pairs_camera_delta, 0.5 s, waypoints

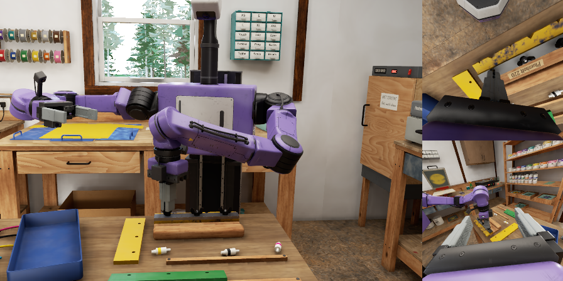R -347 -65 983, 87 18 -45, -47 12 -87, 94. L -111 167 966, -2 98 20, 85 12 -51, 3. Camera 413, 2 -98 -20

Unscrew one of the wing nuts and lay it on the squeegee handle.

R: position x=+0 y=+0 z=+0 | L: position x=-1 y=+0 z=+0 rotation rx=-0.8 ry=+37.0 rz=+7.5 grip=+40
